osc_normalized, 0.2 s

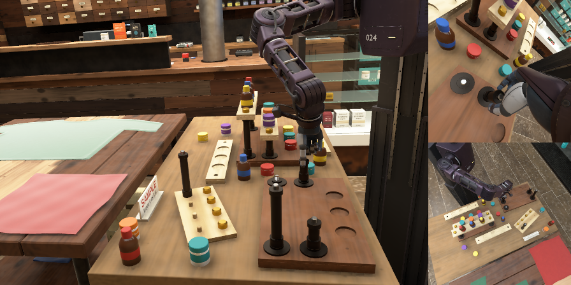R 409 -9 87, 24 20 -95, -73 -61 -31, 21, tips 13 16 104, 13 62 105, 6 36 62, -8 34 55, -18 33 50. Base. Camera 1058 610 477, -48 -81 -34, -84 54 -7

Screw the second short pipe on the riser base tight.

[0.003, 0.000, 0.004, 0.002, 0.002, -0.021, 0.57, -0.004, 0.027, 0.000, 0.000, -0.024, 0.000, 0.000, 0.000, 0.000, 0.000, 0.000, 0.000, 0.000, 0.000, 0.000, 0.000, 0.000, 0.000]
